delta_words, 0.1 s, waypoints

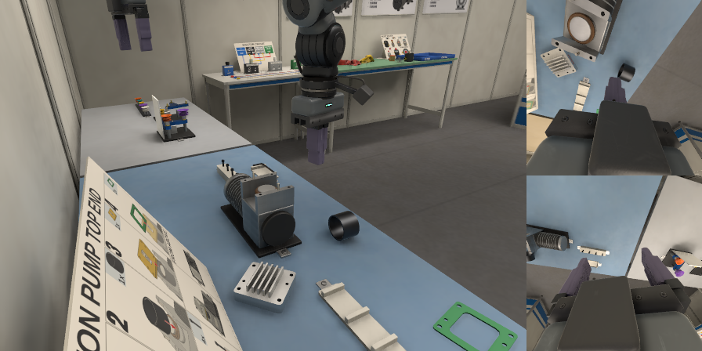R -331 42 917, 0 100 0, -75 0 66, 94. L 98 244 617, 0 100 0, 78 0 63, 0. Base. Camera 434, -1 42 91, 100 3 0

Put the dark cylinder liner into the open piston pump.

L right 25 down 17 near 1 ccw 19 open 38 B500500499
